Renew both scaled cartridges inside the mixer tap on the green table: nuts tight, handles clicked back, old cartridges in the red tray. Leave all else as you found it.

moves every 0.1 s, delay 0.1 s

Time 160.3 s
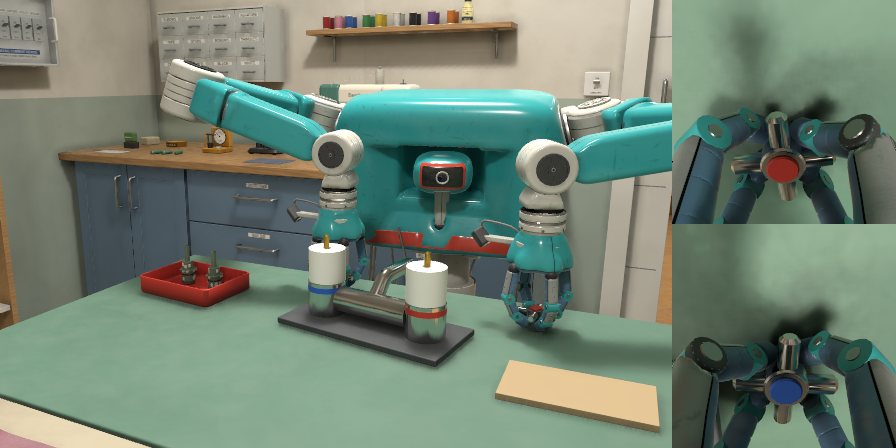C512 R505580491500600500598500522015t500486621i516500622m500514621r487500621e443503521 L574581451500600500488500599015t500514621i515500621m500486621r486500621e645514452

R500468501 L500469501
R500455501 L500456501
R500448500t500523484i466500473m501469476r530500477 L499449501t500471476i462501465m500538465r537501465
R500448497500501500500t500525481i463500468m501465471r533500472 L497447500t500470476i461501464m500539464r538501464e498472505
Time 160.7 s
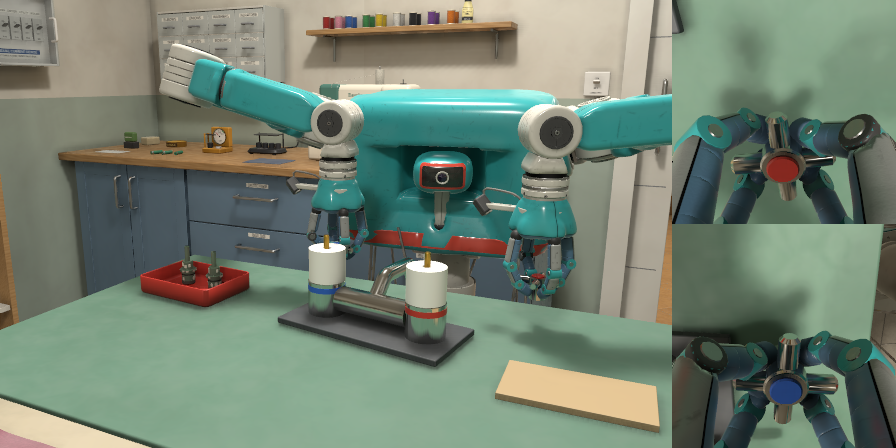C512 R505565491500600500598500522015t500486621i516500622m500514621r487500621e443497523 L574566451500600500488500599015t500514621i515500621m500486621r486500621e646508453

R499452492t500528478i461500463m500463466r536500467 L492450499i461501464
R497458481500501500500 L480456496r538501465
R496466470500501500500r535500468 L467466492
R495479460500501500500m501463466 L458479489500499500500
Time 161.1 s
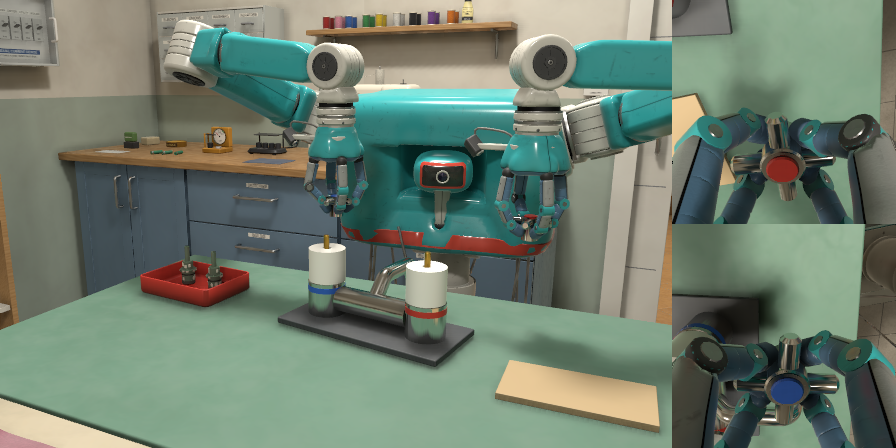C512 R504545485500600500598500521015t500486621i516500622m500514621r488500620e444488527 L567546449500600500488500599015t500514621i515500621m500486621r487500621e641498454

R494491455500502500500 L453490488500498500500
R494498459 L451496487
R495501467499502501500 L452498487
R497508479 L460499490499499500500
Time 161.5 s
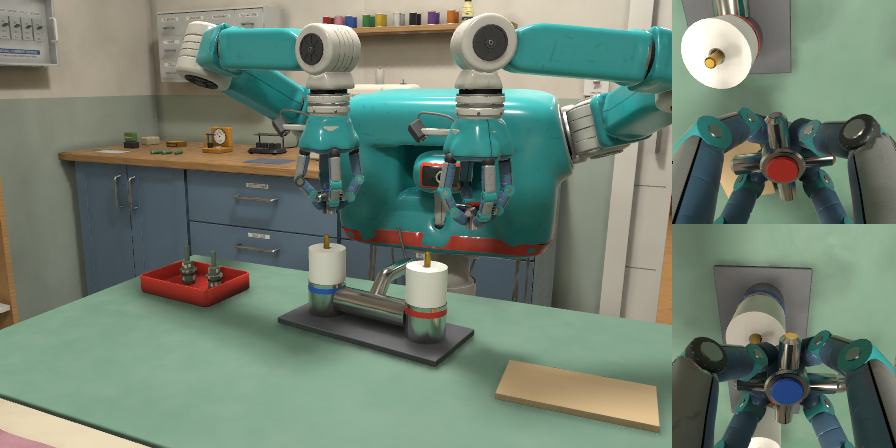C512 R502542467501600501598499518015t500486621i516500622m500514621r488500620e451489520 L546543443501600501486499599015t500514621i515500621m500486621r487500621e620497452

R499513488499501500500 L469501493
R499509495 L480508495499499501500
L488513497
L495509499
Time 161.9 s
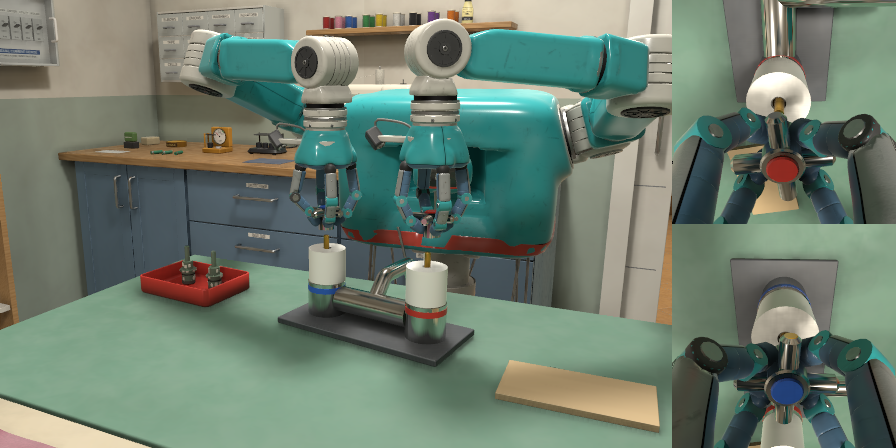C512 R501546462500600500599499517015t500486621i516500622m500514621r488500620e454492517 L534546440501600500485500599015t500514621i515500621m500486621r487500621e605498454

R501498501
Ri460500462m501463466 L500499501
Rm501463466
Rm501463466 L501499501
R501501500m501463466 L501500501i461501465m500539465r538501464
